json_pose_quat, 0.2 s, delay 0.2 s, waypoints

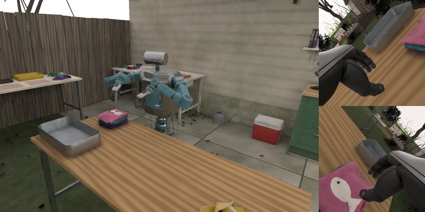R 490 -146 1013, 14 4 -99, 96 25 14, 43, tips 15 18 124, 21 76 126, 4 76 125. L 489 135 1013, 14 -4 -99, -95 27 -14, 44, tips 15 -17 124, 21 -76 126, 5 -77 126. Base. Camera 1620 1159 1576, -76 -56 -34, -60 80 2
{"right": {"position": [0.490, -0.146, 1.013], "rotation": [0.043, 0.611, 0.789, 0.056], "gripper": 0.043, "thumb": [0.015, 0.018, 0.124], "index": [0.021, 0.076, 0.126], "middle": [0.004, 0.076, 0.125]}, "left": {"position": [0.489, 0.135, 1.013], "rotation": [0.044, -0.602, 0.795, -0.056], "gripper": 0.044, "thumb": [0.015, -0.017, 0.124], "index": [0.021, -0.076, 0.126], "middle": [0.005, -0.077, 0.126]}, "base": [0.000, 0.000, 0.000]}

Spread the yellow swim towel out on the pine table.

{"right": {"position": [0.490, -0.145, 1.013], "rotation": [0.041, 0.608, 0.791, 0.052], "thumb": [0.015, 0.017, 0.125], "middle": [0.004, 0.078, 0.125]}, "left": {"position": [0.489, 0.136, 1.013], "rotation": [0.042, -0.600, 0.797, -0.054], "index": [0.021, -0.077, 0.126]}, "base": [0.018, 0.099, -0.006]}
